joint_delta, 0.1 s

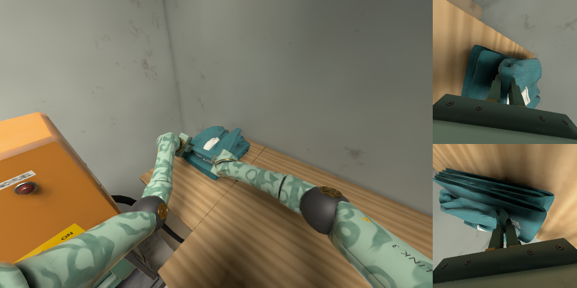R joints 73 -5 -91 51 36 -48 26, 666 98 81, 73 28 -62, -68 41 -61, 7. L joints 52 -6 24 58 22 -66 -119, 737 257 89, 73 -16 -67, 59 -34 73, 16. Torso joints 319. Base. Head 10 38. Camera 158 15 588, 78 14 -62, 17 -99 0

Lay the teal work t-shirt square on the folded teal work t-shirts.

R499497499493503506495493 L503502499491500506498492 B500500500
